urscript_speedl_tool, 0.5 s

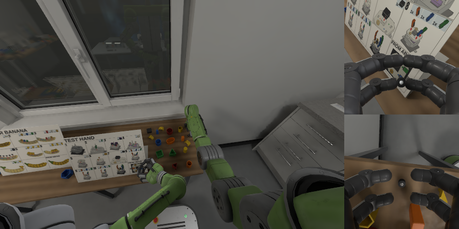R 149 760 521, 10 99 3, 29 0 -96, 23, tips 18 -19 131, 18 19 131, -18 19 130, -18 -19 130. L -170 680 235, -76 44 48, 53 0 85, 0, tips 19 8 130, 18 -5 130, -18 -13 130, -18 13 130. Base. Camera 800, 0 73 69, 100 0 0

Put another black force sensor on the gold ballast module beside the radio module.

speedl(in_tool([-0.002, 0.000, 0.067, 0.02, 0.06, -0.06]), a=5) # right
rq_move(212) # right
set_thumb([0.000, 0.003, 0.000]) # right
set_index([0.000, -0.003, 0.001]) # right
set_middle([0.000, -0.003, 0.000]) # right
set_ring([0.000, 0.003, 0.000]) # right
speedl(in_tool([0.000, 0.000, 0.000, 0.00, 0.00, 0.00]), a=5) # left
rq_move(255) # left
set_thumb([0.000, 0.000, 0.000]) # left
set_index([0.000, 0.000, 0.000]) # left
set_middle([0.000, 0.000, 0.000]) # left
set_ring([0.000, 0.000, 0.000]) # left
set_base([0.000, 0.000, 0.000])
